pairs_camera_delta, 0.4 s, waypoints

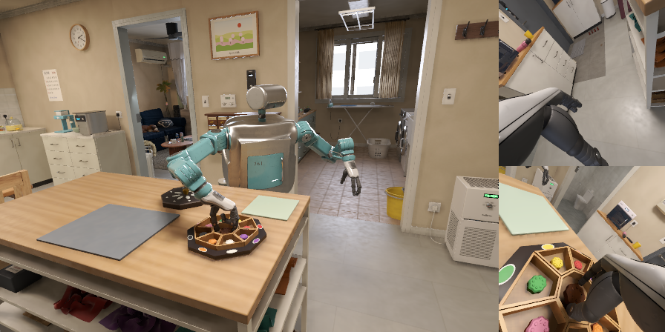R -79 208 916, 4 96 28, 98 1 -17, 25, tips 15 19 124, 16 74 125, 7 44 68. L 511 111 1409, -2 89 45, -29 -44 85, 96, tips 15 12 123, 21 -106 124, 4 -106 125. Base. Camera 1337, -4 -96 -28

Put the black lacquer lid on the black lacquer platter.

R: position x=+0 y=-4 z=-1 grip=+3 thumb thumb_x=+0 thumb_y=-2 thumb_z=+0 index index_x=+0 index_y=+1 index_z=+0 middle middle_x=+0 middle_y=+0 middle_z=+0 | base forward=+0 left=+0 turn_left=+0.0
